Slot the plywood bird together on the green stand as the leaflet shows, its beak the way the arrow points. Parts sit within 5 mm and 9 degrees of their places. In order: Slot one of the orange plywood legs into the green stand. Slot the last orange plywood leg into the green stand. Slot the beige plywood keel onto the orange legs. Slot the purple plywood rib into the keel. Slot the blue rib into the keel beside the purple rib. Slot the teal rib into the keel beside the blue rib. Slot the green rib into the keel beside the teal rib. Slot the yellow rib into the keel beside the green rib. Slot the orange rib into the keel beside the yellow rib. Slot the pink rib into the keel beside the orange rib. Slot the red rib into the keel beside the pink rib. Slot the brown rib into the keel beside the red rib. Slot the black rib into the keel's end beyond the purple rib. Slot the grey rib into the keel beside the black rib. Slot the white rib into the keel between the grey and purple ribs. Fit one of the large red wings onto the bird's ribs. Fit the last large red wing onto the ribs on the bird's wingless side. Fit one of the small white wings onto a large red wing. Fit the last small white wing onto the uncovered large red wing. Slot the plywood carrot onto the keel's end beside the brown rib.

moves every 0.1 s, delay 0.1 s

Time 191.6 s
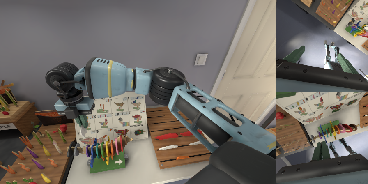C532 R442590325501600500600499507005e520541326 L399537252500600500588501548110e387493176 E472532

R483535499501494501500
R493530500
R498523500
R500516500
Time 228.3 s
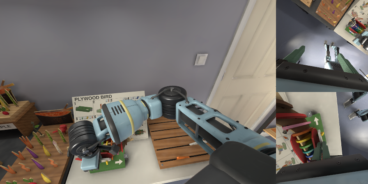C532 R457623310498598519515519403005e529560329 L399537252500600500588500548110e387493176 E472532

R500500498
hold
R500498499
R501490498
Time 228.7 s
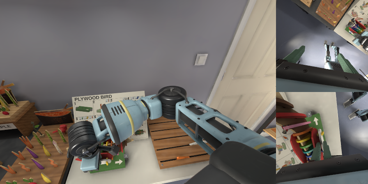C532 R457623309498598519515519403010e529560329 L399537252500600500588500548110e387493176 E472532

R501481497
R503472495
R507466494
R519463497
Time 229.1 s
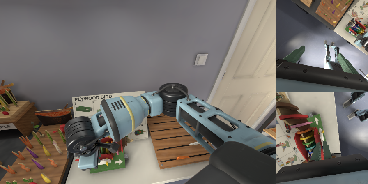C532 R458616308498598519515519403010e529556330 L399537252500600500588500548110e387493176 E472532

R531465501499500500500
R542476507498500499500
R549490511497500499518
R552502514
